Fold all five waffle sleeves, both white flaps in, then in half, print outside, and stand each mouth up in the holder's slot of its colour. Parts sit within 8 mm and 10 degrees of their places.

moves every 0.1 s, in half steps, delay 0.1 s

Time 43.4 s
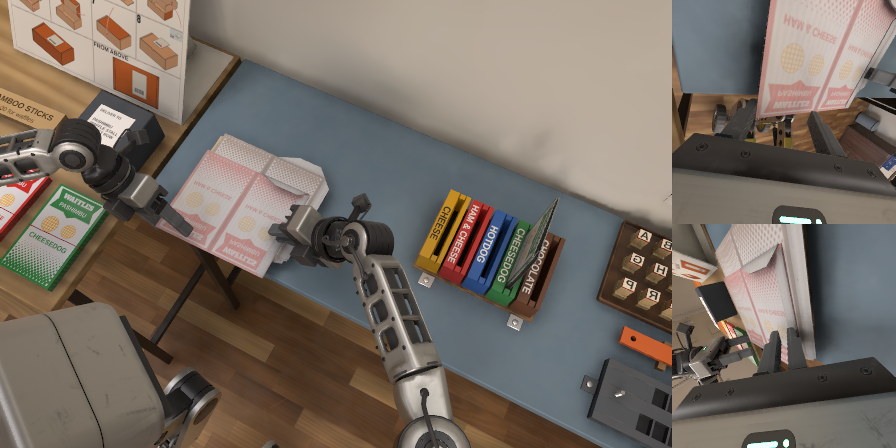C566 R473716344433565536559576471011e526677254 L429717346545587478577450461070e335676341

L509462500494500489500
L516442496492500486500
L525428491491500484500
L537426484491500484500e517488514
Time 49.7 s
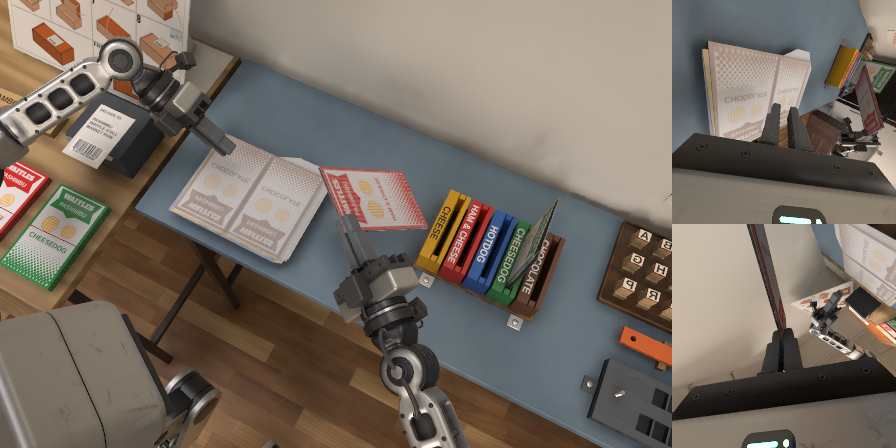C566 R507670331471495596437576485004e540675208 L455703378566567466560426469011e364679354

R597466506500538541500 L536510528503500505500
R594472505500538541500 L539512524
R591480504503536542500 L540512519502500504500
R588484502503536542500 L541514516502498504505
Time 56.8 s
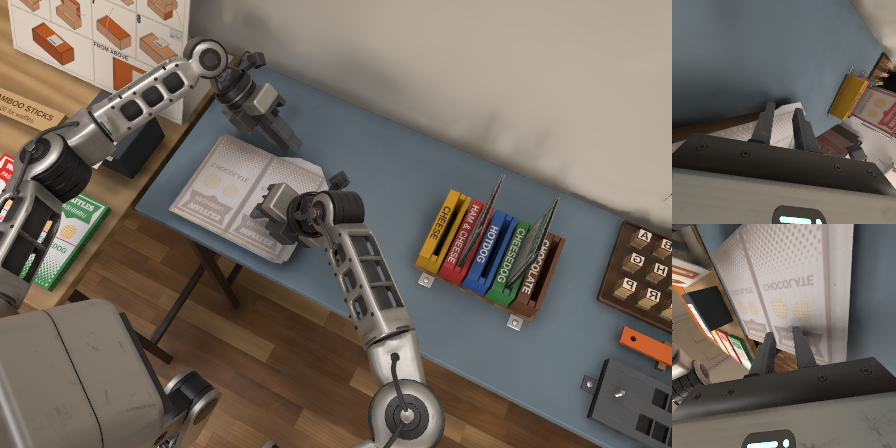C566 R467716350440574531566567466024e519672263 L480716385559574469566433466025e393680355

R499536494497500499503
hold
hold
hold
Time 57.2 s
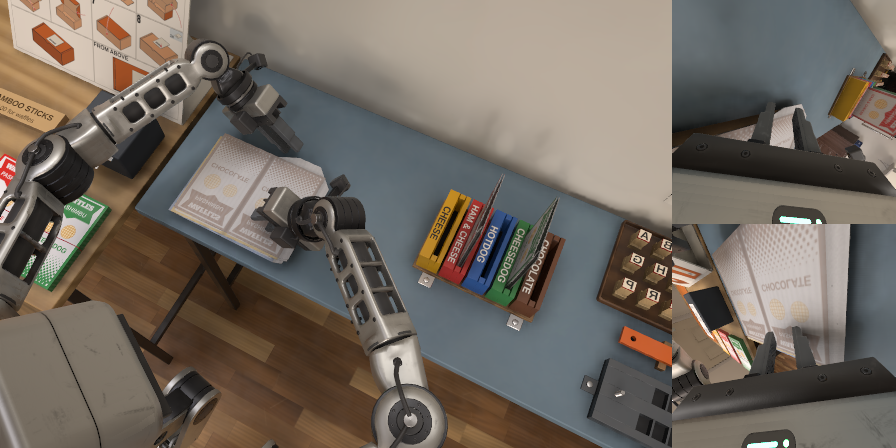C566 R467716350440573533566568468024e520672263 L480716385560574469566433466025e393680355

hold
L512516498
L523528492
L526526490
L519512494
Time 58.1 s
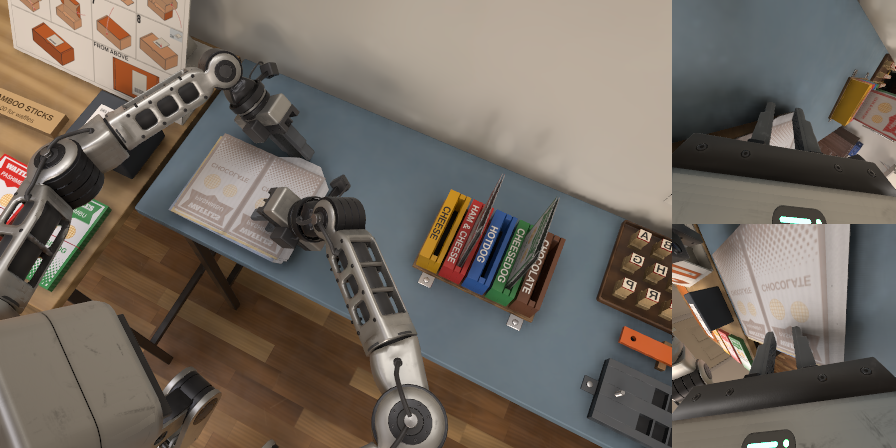C566 R467716350440573533565568468024e520672263 L485718383560574469566433466026e397682354

L505482493
L503484489
L500488484498500501500
L499492478
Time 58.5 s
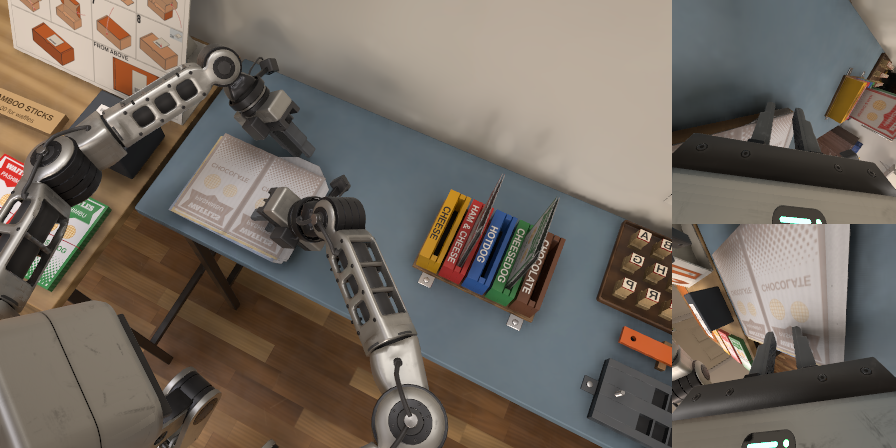C566 R467716350440573533565568467024e520672263 L485715382560574470566433466026e396680354

L497498474
L494508473e471502505
Re496506505 L493528479e477508504
L497544486
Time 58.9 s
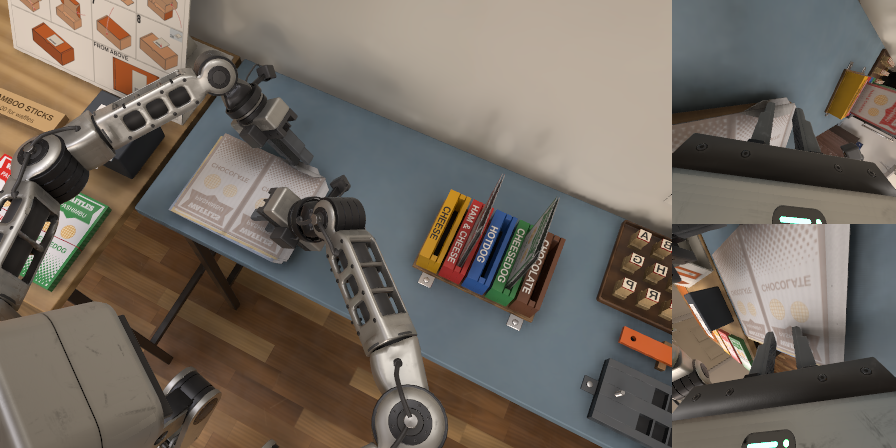C566 R467716350440573533565568467024e520672263 L484715377560574470566433466025e390681355

L498548492
L498554492
L498554492
hold
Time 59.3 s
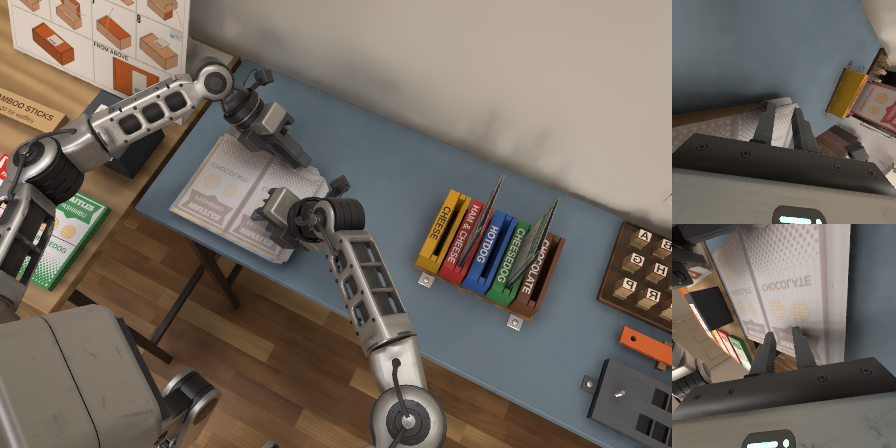C566 R467716350440573533566568468024e520672263 L484716377562573471564431466023e389682355

hold
L501524493
R500534496 L503500496
R499522498 L505488502
R500510500 L507482512
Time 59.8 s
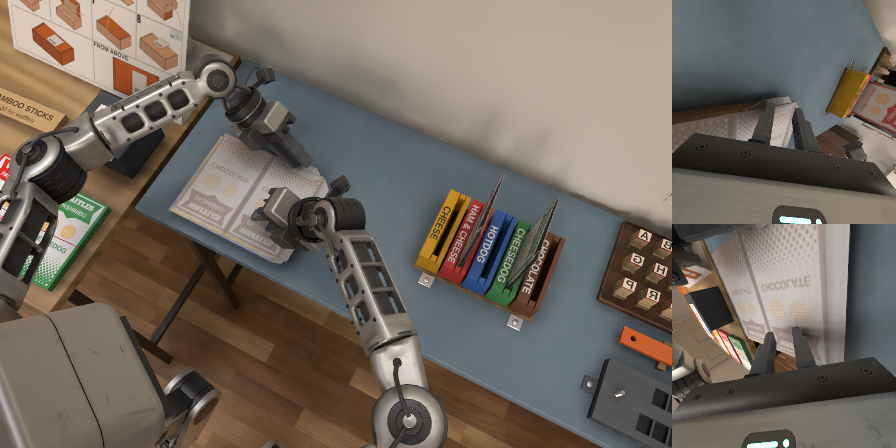C566 R467716350440573533565568467025e519672263 L484715377559574469566433466025e391681355

R500500500 L509488520
R500490500 L509500520
R497482495 L504512511
R493476488 L495514503
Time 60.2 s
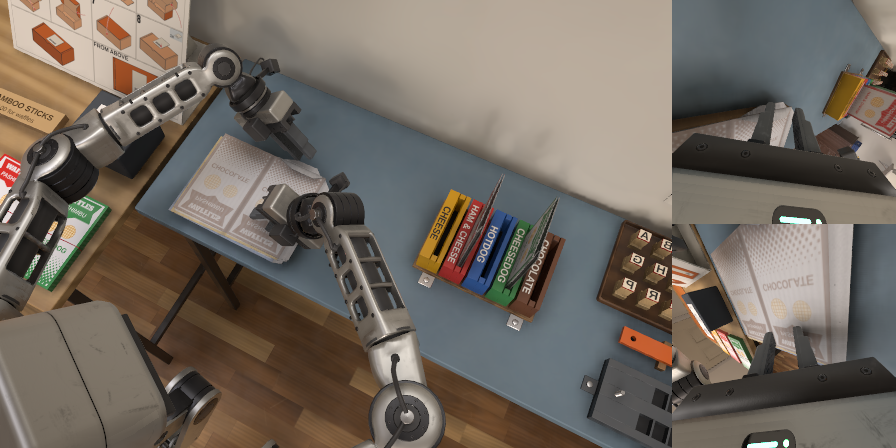C566 R466714349441574531566567466026e519670263 L486714381559574469566433466025e396680354

R496484480 L481512486
R498492476501500502500 L473506472
R500496470502500504500 L471502468e447500507
R502498467503500505500 L475502471
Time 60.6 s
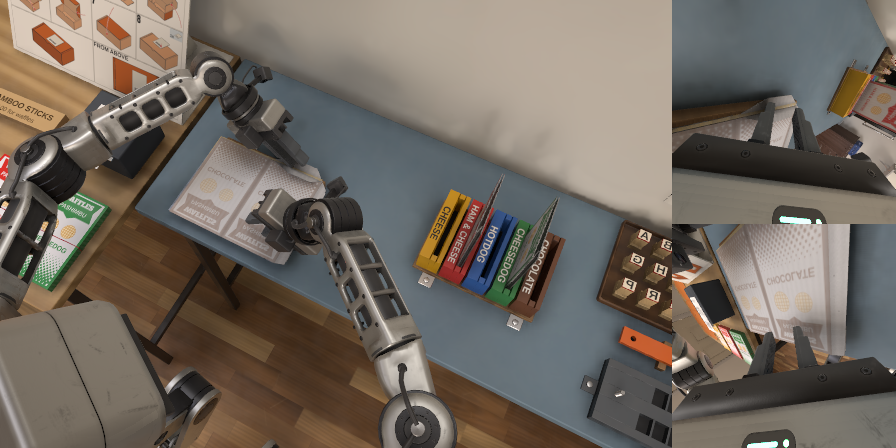C566 R466712344440573532565568466026e523668259 L481715376559574469566433466025e387681356

R505500463 L474502473
R506500462500500504500 L476500477
R507502464500500504500 L487490489
R509504463502500504500 L497480495500502500494
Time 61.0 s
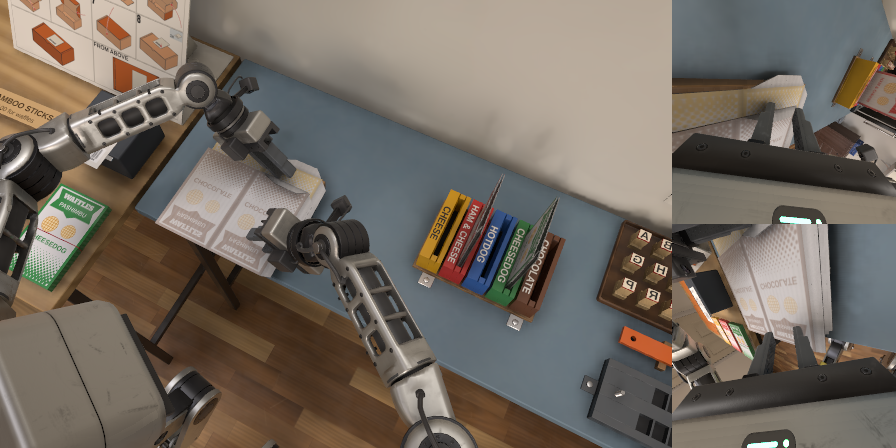C566 R467711336438571532563570467026e528669252 L476714372559574469566433466025e380681356

R512506464502500504500 L480480481
R515508464502500504500 L457490460500500500493
R517510468502500504500 L444502444
R517510472502500504500 L449510432
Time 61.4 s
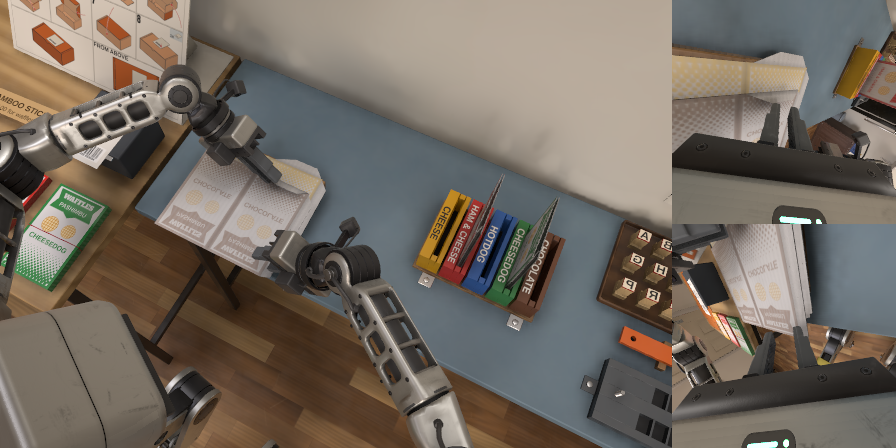C566 R470713329436569534561572468026e533671243 L469712364559575470566433466012e369681355

R515510478502500504500 L459516434e438500486
R514508483 L469518444e455498488
R509506491499500503500 L483520466e476502493
L493524488e492504498
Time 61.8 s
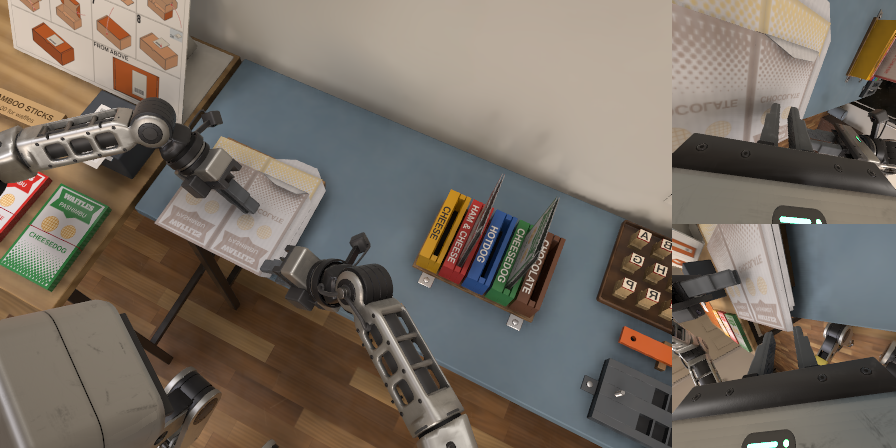C566 R473714325435567535560574469026e535673239 L462715353559574470566433466012e359681353

L496534497
L496538497
L496540497
hold
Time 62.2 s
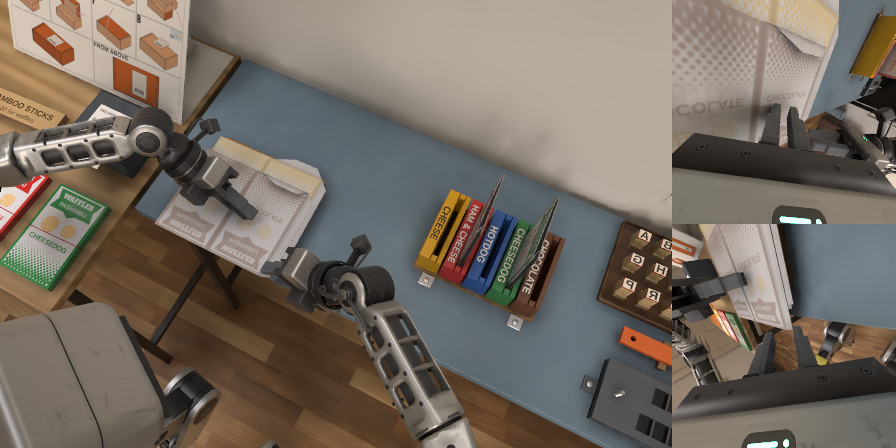C566 R472714325434567535559574469026e535673239 L462718352561573470564432466010e358682352

L498538496
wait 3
R502502504
R505504504
hold
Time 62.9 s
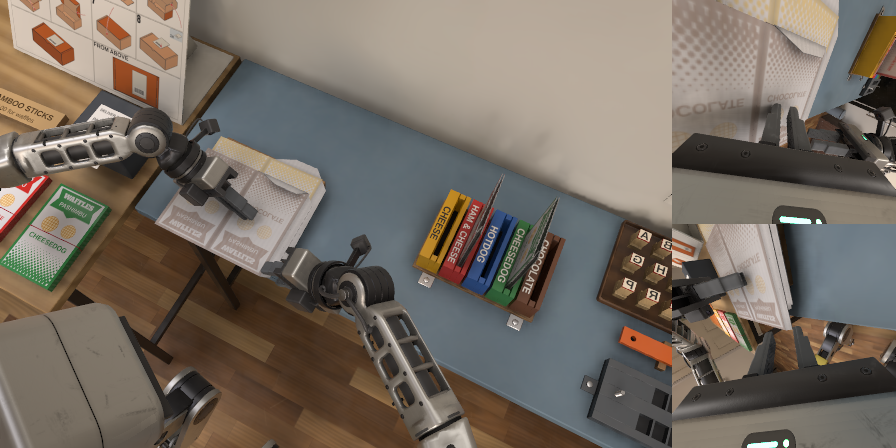C566 R473714325434567535559574469026e535673239 L462718352562573470564431466010e358682352

hold
hold
R489516509
R476530515e491504521
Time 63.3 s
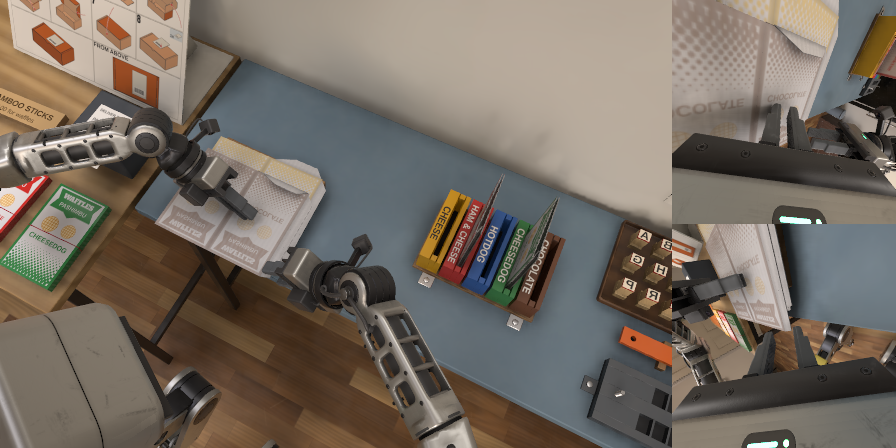C566 R472716325434567535559574469026e535674240 L462718352562573470564431466010e358682352

R475528514500498500500
R482512512
R490500508
R496490505
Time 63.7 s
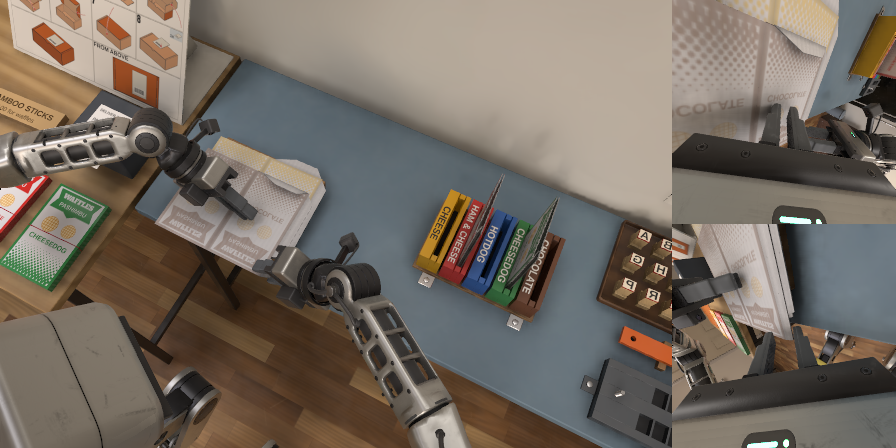C566 R468719328434567534560574469027e533674243 L462718352562573470564431466010e358682352

R497484504
R498484505
R500486509
R504490516
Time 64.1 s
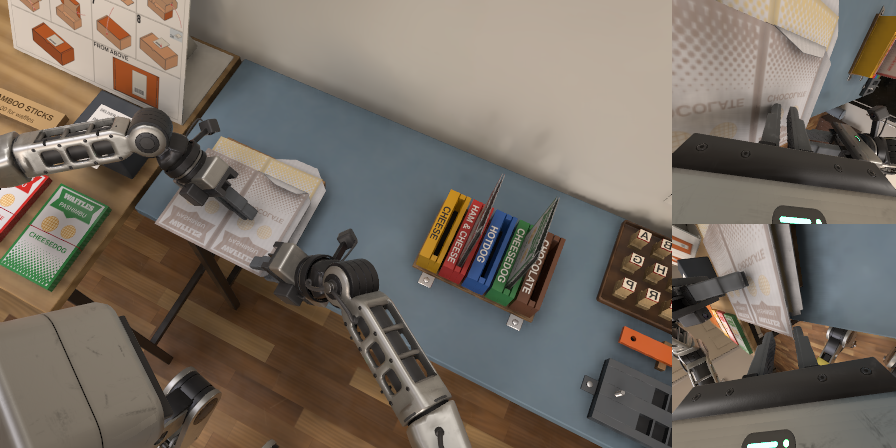C566 R468716328434567534560574469027e533673244 L462718352562573470564431466010e358682352

R512494530
R519494547
R521498555
R522500556501500502495
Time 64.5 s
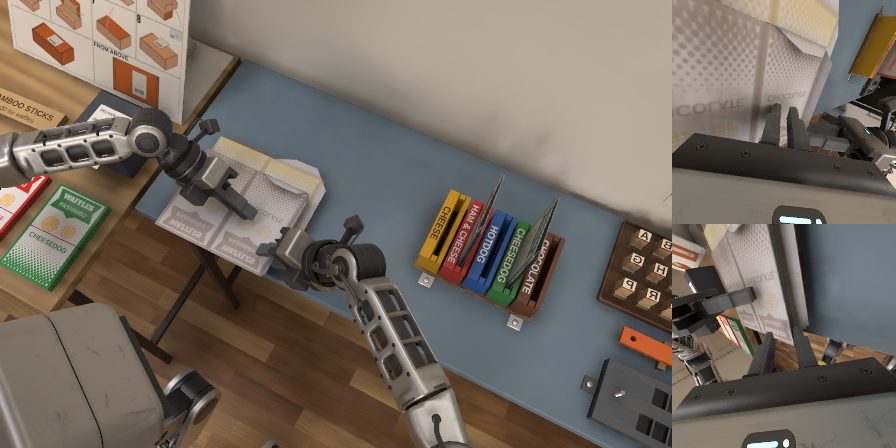C566 R471715336434568534560574469027e530674249 L462718353562573470564431466010e358682352

R518502549
R511504537500502500495
R501506522
R493508516500500500495
